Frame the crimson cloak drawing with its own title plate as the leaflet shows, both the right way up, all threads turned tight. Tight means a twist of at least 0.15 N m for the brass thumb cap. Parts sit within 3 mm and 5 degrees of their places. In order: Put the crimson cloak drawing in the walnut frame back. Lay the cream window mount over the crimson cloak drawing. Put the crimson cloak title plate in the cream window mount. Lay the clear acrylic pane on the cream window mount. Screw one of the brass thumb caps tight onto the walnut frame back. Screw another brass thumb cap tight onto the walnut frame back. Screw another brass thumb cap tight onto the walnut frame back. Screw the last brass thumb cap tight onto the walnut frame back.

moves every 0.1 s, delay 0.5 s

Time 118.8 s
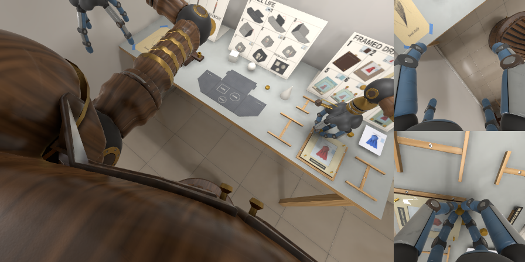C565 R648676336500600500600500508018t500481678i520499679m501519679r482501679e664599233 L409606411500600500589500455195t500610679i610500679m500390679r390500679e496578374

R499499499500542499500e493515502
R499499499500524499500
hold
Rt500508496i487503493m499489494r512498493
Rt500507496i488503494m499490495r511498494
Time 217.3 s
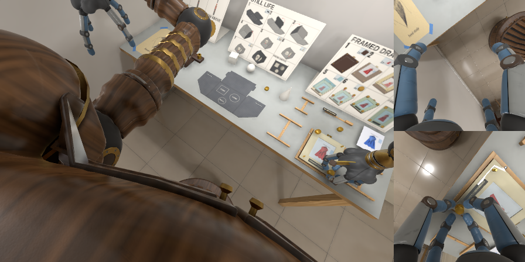C565 R647678286500600500572500569033t500473679i527500679m500526679r473500679e656606182 L409608411500600500589500455195t500610679i610500679m500390679r390500679e496579374

R499500499500508500500t500505500i495500500m500494500r506500500
R499500499500524500500t500505500i495500500m499494500r506500500e495512501
R499500499500540500500t500501500i495500500m499500500r506500500
R499500499500537500500t500499500i497500500r506500500
R499501499500525500500t500507497i491501495m497489495r509499495
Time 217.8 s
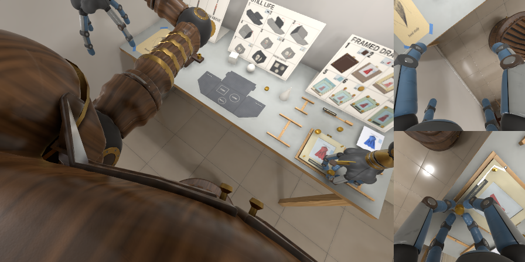C565 R647679286500600500574500567025t500477679i523500679m501522679r476500679e656606182 L409608411500600500589500455195t500610679i610500679m500390679r390500679e496579374

R499501500500519500500t500514493i481501489m499479489r518498489e496509503
R499501500500518500500t500519489i473502482m500472483r526498482
R499500500500517500500i474503483m499473483
R499500500500517499500m497473483r524496484
R500501500500518499500i475506484m495473483r522494486
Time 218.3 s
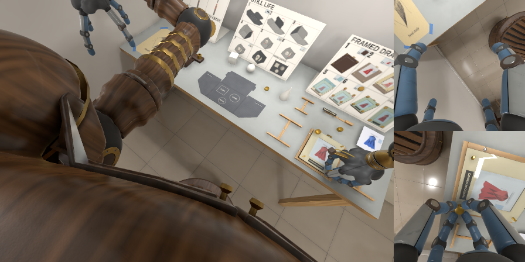C565 R647679286500600500598500520021t500480679i521498680m500520679r482502680e651615182 L409608411500600500589500455195t500610679i610500679m500390679r390500679e496579374

R500501500500518500500i475508484m494473483
R500501500500518500500m493473483r521492487
R500501500500519500500i475511485m492473483r520490487e495510504
R500501499500519499500
R500501499500518499500i477514486m491473483r521487487
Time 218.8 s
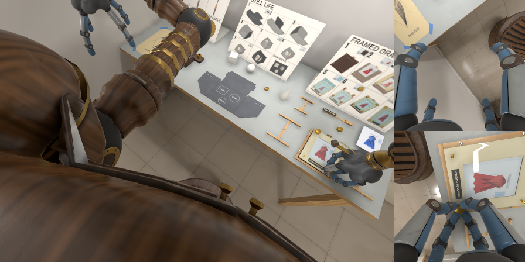C565 R647679286500600500600500491018t500481678i520495678m504518679r485505677e648621182 L409609411500600500589500455195t500610679i610500679m500390679r390500679e496580374

R500501499500528500500i477516486r520485487
R500501499500543500500m489474483r520483487e483526509
R499501499500490500500i479504487m497476485r521492487
Rt500510494i484501490m498483489r518494489
Rt500511494i483500490m500482489r520495488
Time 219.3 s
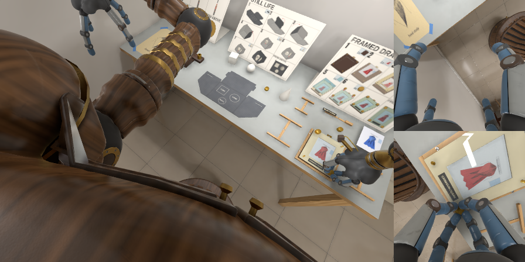C565 R647679286500600500591500459016t500482678i518492677m505518678r485508677e644627183 L409609411500600500589500455195t500610679i610500679m500390679r390500679e496580374

Ri482498489m501481488r521496487
Rt500512493i481498488m501481487r522497486
R500500499500500500500
hold
R499500499
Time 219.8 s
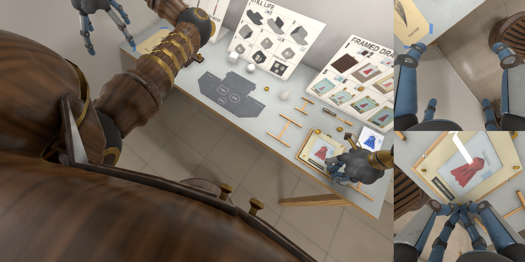C565 R647677286500600501588501452007t500486676i514502676m499512676r485503677e644627183 L409609411500600500589500455195t500610679i610500679m500390679r390500679e497580374

hold
R499499499
hold
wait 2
Rm501481487r522497486
Rt500509495i486498491m501486491r517497490
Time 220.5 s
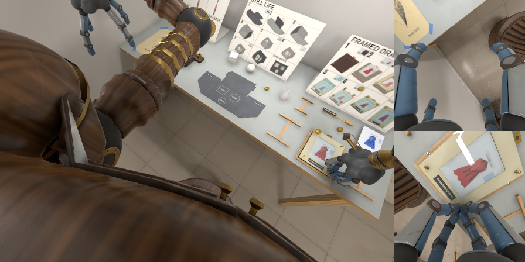C565 R647677286500600501588501452006t500486676i513502676m499512676r485503677e644627183 L409608411500600500589500455195t500610679i610500679m500390679r390500679e496579374

Rt500499499i498498497m501499497r504497496
Rt500491502i509498502m501511502r493497501
Rt500489503i512498503m501514503r490497502
Rt500489504m500512504r489498503
Rt500496502i505500502r494499502
Rr499500501
hold
Rt500501500
hold
Rt500499500i501500500m500502501r499500500
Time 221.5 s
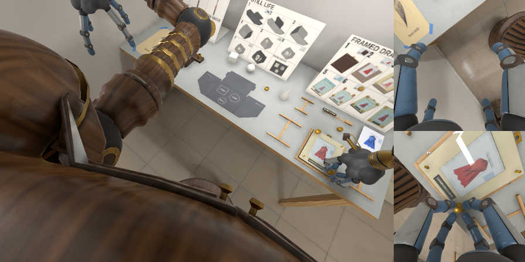C565 R647677286500600501588501452031t500474679i525500679m500524678r475500679e644627183 L409608411500600500589500455195t500610679i610500679m500390679r390500679e496579374

R499496500t500493500i507500500m500507501r493500500e508490503
R498492500499499499500m500507500e517477503
R500490504499491499500e526463506
R505490510500482500500e528459510
R510492516500471501500e524466517
R513496521500462501500e520473522
R515498524500457500500e518476525
R515499525501456500500e516477526
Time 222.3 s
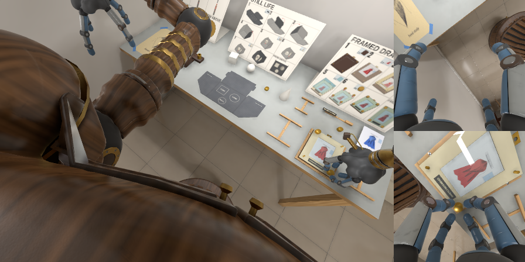C565 R647675287501600500589499455042t500469679i530500679m500530679r470500679e650618184 L409608411500600500589500455195t500610679i610500679m500390679r390500679e496579374

R514499524501457500500e513479525
R514499523501459500500e510485524
R514498523501459500500e506494524
R514498524501457500500e506492526
R514499524500456499500e508485528
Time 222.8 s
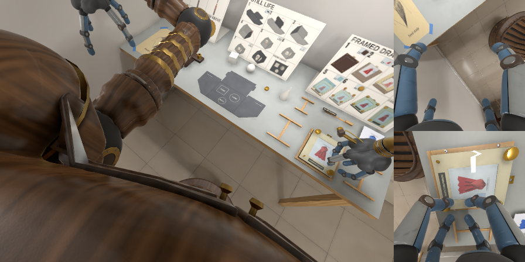C565 R654673297500600499598500519044t500468679i532500679m500532679r468500679e661601195 L409608411500600500589500455195t500610679i610500679m500390679r390500679e496579374

R515499524500456499500e507485528
R515499524501457500500e506485527
R514498524501457500500
R514499524501457499500
R514498524501457499500
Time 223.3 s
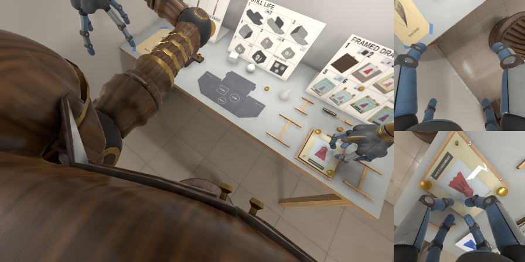C565 R662673311500600500554500584044t500468679i532500679m500532679r468500679e666594208 L409608411500600500589500455195t500610679i610500679m500390679r390500679e496580374

R514498524501457499500e501490529
R514498524501458500500e500490530
R514499523500459500500e498494529
R512499521501463499500e498496527
R510499518501468499500e498495524
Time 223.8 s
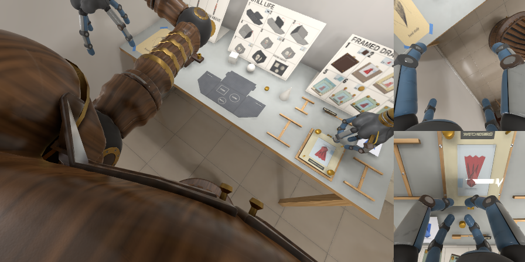C565 R670673325500600500474500596044t500468679i532500679m500532679r468500679e668587222 L409608411500600500589500455195t500610679i610500679m500390679r390500679e496579374

R508501513501474499500
R506503509501481499500
R502506504500490499500
R500507501
R499504500
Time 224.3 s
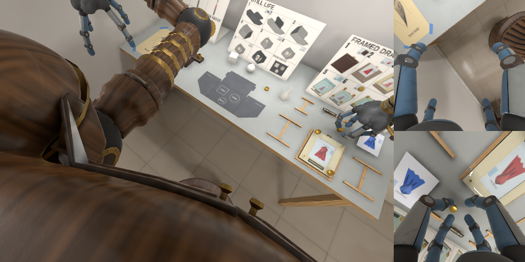C565 R678673337499600500414499552044t500468679i532500679m500532679r468500679e667583235 L409608411500600500589500455195t500610679i610500679m500390679r390500679e496579373

hold
hold
R500503499501498500500
R500508499501496500500
R500512499500497500500
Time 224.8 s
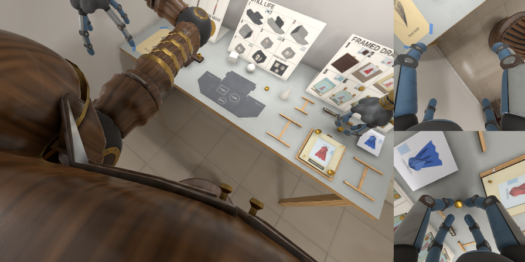C565 R680676341500600500405500530044t500468679i532500679m500532679r468500679e667584239 L409608411500600500589500455195t500610679i610500679m500390679r390500679e496579373

R500513499
R499510499
R499505499
R499501500
hold
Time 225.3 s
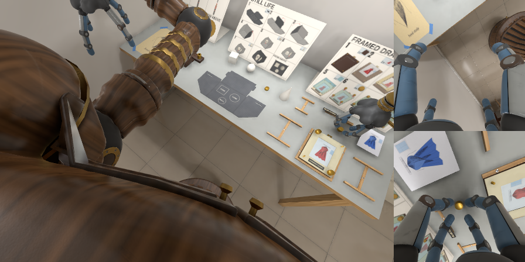C565 R681678341500600501404499527044t500468679i532500679m500532679r468500679e666586239 L409608411500600500589500455195t500610679i610500679m500390679r390500679e496579373

hold
hold
R499499499500499500500t500506500i495500500m500495500r506500500
R499499499500498500500
R499499499500497499500t500506500i495500500m500495500r506500500
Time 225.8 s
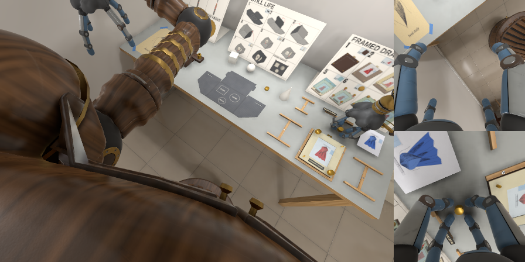C565 R681683341500600500404499526044t500468679i532500679m500532679r468500679e666588239 L409608411500600500589500455195t500610679i610500679m500390679r390500679e496579373

R499499499500497499500t500506500i494500500m500495500r506500500
R499498499500498500500t500506500i495500500m500495500r506500500
R499498499500498500500t500506500i494500500m500495500r506500500
Rt500506499i494500499m500495500r507500499
Rt500506499i494500499m500495500r507500499
R499499500t500502499i499500499m500499499r503500498
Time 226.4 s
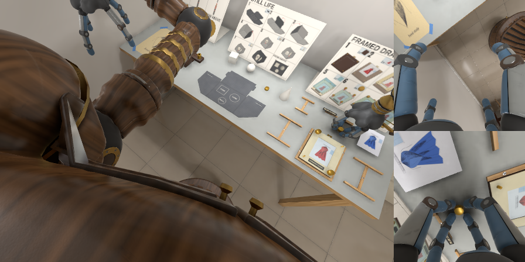C565 R681683341500600500403500522031t500475679i526500679m500526679r475500680e666588239 L409608411500600500589500455195t500610679i610500679m500390679r390500679e496579373

Rt500505497i493500496m500492496r509500495
Rt500510494i486500492m500486492r515500491
Rt500513493i481500490m500481490r519499489
R499495499i482500490e500495505
R499489499t500510495i485500492m499485492r515499492
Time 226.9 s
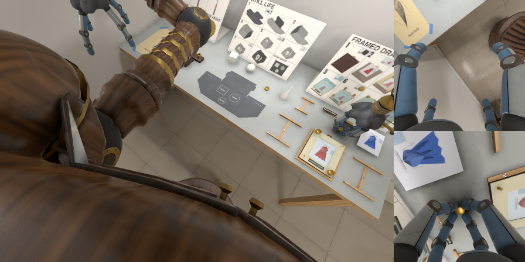C565 R681683341500600500402500521020t500482680i521500680m500522680r481500680e666588239 L409608411500600500589500455195t500610679i610500679m500390679r390500679e496579373

R499481498500498500500t500508496i489501494m499488494r513499493
R498475496500494501500
R497476492500487500500
R494484486500476500500
R492491480500466500500t500509495i487500494m500487493e504491485
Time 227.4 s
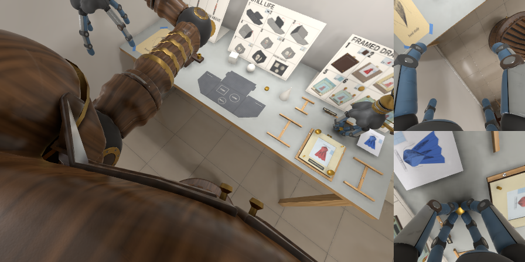C565 R681681341500600500402500521018t500483679i519500678m500520678r482500679e666586239 L409608411500600500589500455195t500610679i610500679m500390679r390500679e496579373

R490495475500459500500t500510494i486500492m500485492r515500492e504491481
R489495473500456500500t500511494i484500492m500484491r517500491e503494478
R489495473500455501500t500512493i483500490m500483490r518500490e502495479
R490496475499458501500i483500491e502492484
R491496479499463500500
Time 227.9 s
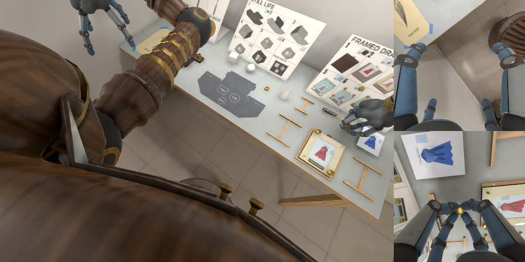C565 R678671334500600501403501477018t500483679i519500679m500520679r482500679e668580232 L409608411500600500589500455195t500610679i610500679m500390679r390500679e496579373

R492497483500469500500
R494497485500476501500
R496498489499483501500
R497498493499489500500
R498498496500494500500
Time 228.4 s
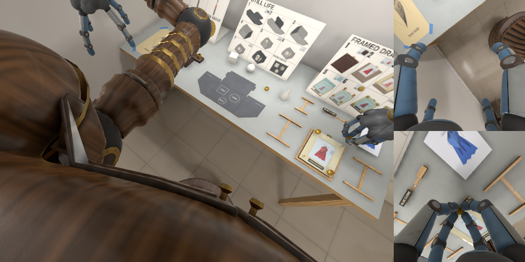C565 R673669322500600500442500418017t500483678i519500678m500520678r482500679e670575219 L409608411500600500589500455195t500610679i610500679m500390679r390500679e496579374

Rt500510495i486501492m499486492r515499492
Rt500508496i489501494m499488494r512499494
R498499500
hold
Rr513500493
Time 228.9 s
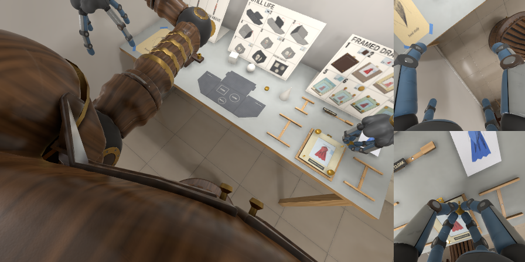C565 R672669317500600500470500405017t500483678i519500678m500520678r482500679e670575214 L409608411500600500589500455195t500610679i610500679m500390679r390500679e496579374

R499499500
R499503500e500500506
R499508501
R499510501
R499510500
R499509499
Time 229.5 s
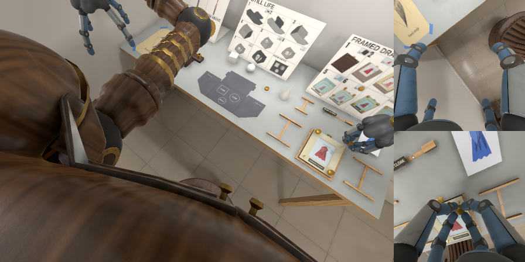C565 R672669317499600500470500405018t500483679i519500678m500520678r481500679e670575215 L409608411500600500589500455195t500610679i610500679m500390679r390500679e496579374

R499507499
R499505499
R499504499
R499503500
R499503500
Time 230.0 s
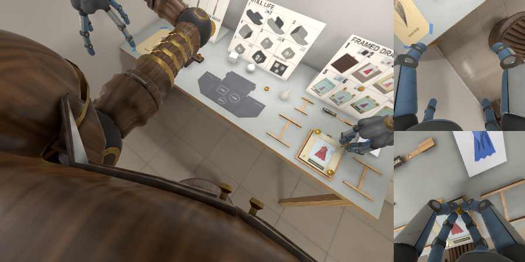C565 R672674317499600500470500405018t500483679i519500678m500520678r481500679e670578216 L409608411500600500589500455195t500610679i610500679m500390679r390500679e496579373

hold
hold
R499500499500520499500t500510495i486500493m500485492r516500492
R499500499500540500500t500508495i489500494m500488493r513500493e499507501
R500500499500546500500t500509495i487500493m500486492r515499492
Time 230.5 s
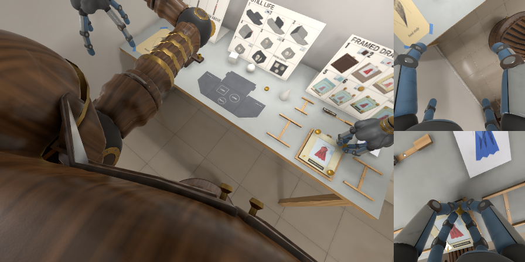C565 R672678317499600500470500405018t500483679i519500678m500520678r481500679e669580216 L409608411500600500589500455195t500610679i610500679m500390679r390500679e496579373

R500500499500547500500t500511494i485500492m499484491r516499491
R500499498500547500500t500512494i483500491m499483491r518499490e498510500
R499499498500546500500
R499500498500546500500i484501491e498510501
R499500498500546500500
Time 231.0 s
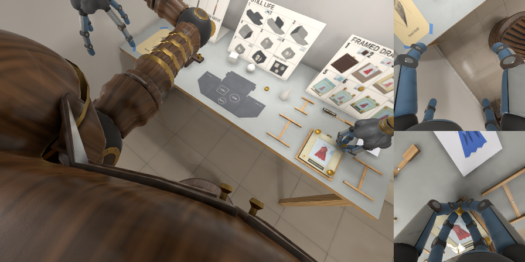C565 R672678317500600500436500423018t500483679i519500678m500520678r482500679e669582215 L409608411500600500589500455195t500610679i610500679m500390679r390500679e496579373

R499500499499546500500e498510503
R499500499499547500500
R499500498500547500500
R498500498500547500500e497512501
R498500498500548500500
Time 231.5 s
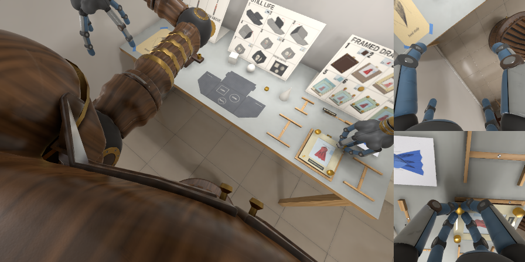C565 R672678317500600501400500502018t500483679i519500678m500520678r482500679e668587213 L409609411500600500589500455195t500610679i610500679m500390679r390500679e496579373

R498500499500549500500
R498500499500549500500e496514503
R498500499500548500500
R498500499500548500500
R498500499500548500500m499482490e495516504
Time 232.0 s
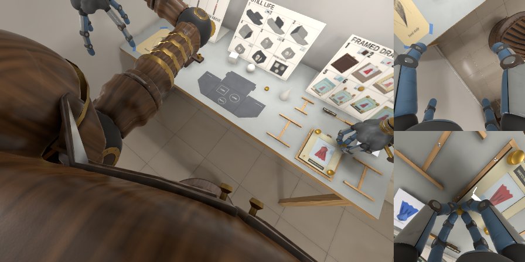C565 R672678317500600500439500579017t500483679i519500678m500520678r482501679e666594212 L409608411500600500589500455195t500610679i610500679m500390679r390500679e496579374

R498500499500549500500
R498500499500549500500e494517505
R498500499500548500500
R498500500500548500500e492518506
R498500500500549500500
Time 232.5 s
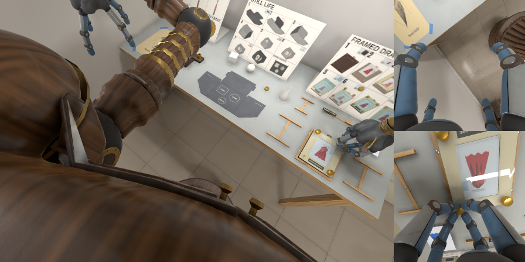C565 R672678317500600500528500596017t500483678i519500678m500520678r482501679e664602212 L409608411500600500589500455195t500610679i610500679m500390679r390500679e496579374

R498500500500549500500e492518506
R499500500500548500500
R499500500500549500500e490519507
R499500500500550500500
R499500500500551500500e488520508
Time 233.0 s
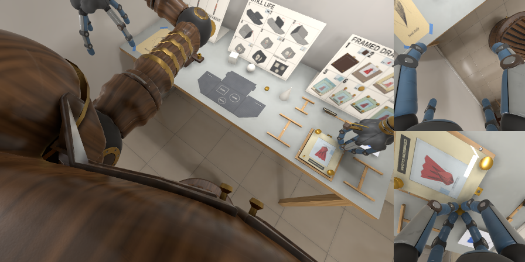C565 R671678317500600500594500535017t500483679i519500678m500520678r482501679e659612213 L409608411500600500589500455195t500610679i610500679m500390679r390500679e496579373

R499500500500551499500
R499500500500551499500e487520510
R499500500500551500500
R499500499500543500500e489516510
R499500499499523500500
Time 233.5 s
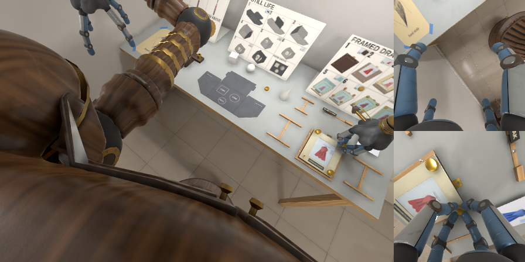C565 R671678317499600500583501444017t500483679i519500678m500520678r482501679e654622215 L409608411500600500589500455195t500610679i610500679m500390679r390500679e496579373

hold
hold
R499500498500498499500t500510495i486501493m499485492r515498492
R499501497500497500500t500504498i494501497m499494497r506499497
R500501497500497500500t500500499i501500500m500501500r500501500
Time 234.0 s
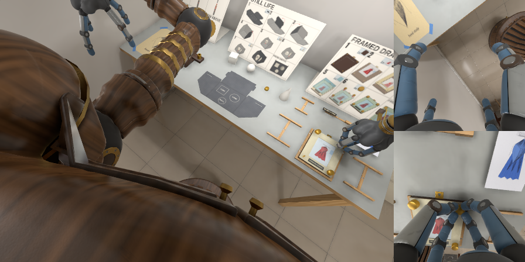C565 R671678317499600500510500401017t500483679i519500678m501520678r482501679e648631218 L409608411500600500589500455195t500610679i610500679m500390679r390500679e496579373

R500501498500493500500t500499500r499501500
R499500498500475500500i501500500m500502500r498501500
R499500499500457500500t500499500i502500500m500503500e513481496
R500500499500449500500t500496499i504500499m500505500r495500499
R500499499500447500500t500492498i507500499m500507500r493500499e515477496
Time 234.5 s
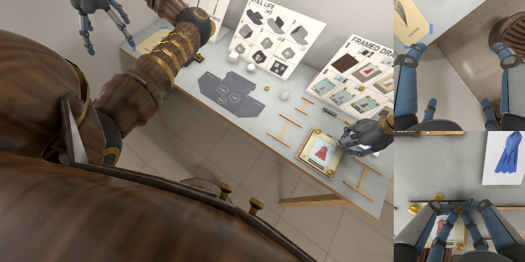C565 R672678317500600500510500401019t500482679i520499679m500520678r482500679e648631218 L409608411500600500589500455195t500610679i610500679m500390679r390500679e496579373

R499498499500448500500t500493499i505500500m500504501
R499498499500449500500t500497500i502500501m500501500e514477498
R500499499500450501500r499500501
R500498499500451501500m500499500e511479500
R499499500500451501500
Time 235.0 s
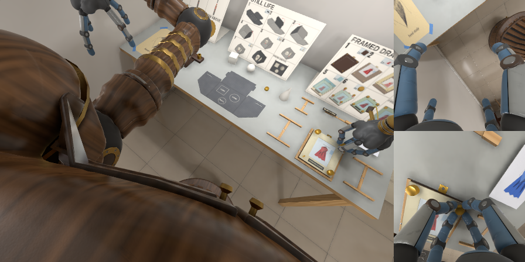C565 R671679317500600500568500427027t500478679i524500678m500524678r478500679e653623215 L409608411500600500589500455195t500610679i610500679m500390679r390500679e496579373

R499499499500451500500e509481501
R499499499501451500500
R499498500501452501500e508482502
R499498500500452501500
R500498499500451500500
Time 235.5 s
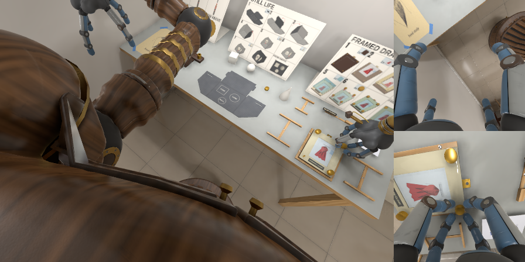C565 R672678317500600499597500524034t500473678i527500679m500527679r473500679e660611213 L409608411500600500589500455195t500610679i610500679m500390679r390500679e496579374

R499499500500451500500e506484504
R499499499500452500500
R499499499500452500500e505484504
R499499499500451500500
R499498500500451500500
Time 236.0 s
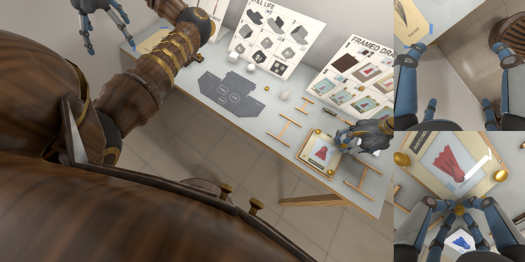C565 R671678317500600500547500588034t500473678i527500679m500527679r473500679e664602212 L409608411500600500589500455195t500610679i610500679m500390679r390500679e496579374

R499499500500453500500e504487505
R500499499500454500500
R499499499500454500500
R499498499500454500500e503488505
R498498500500453500500
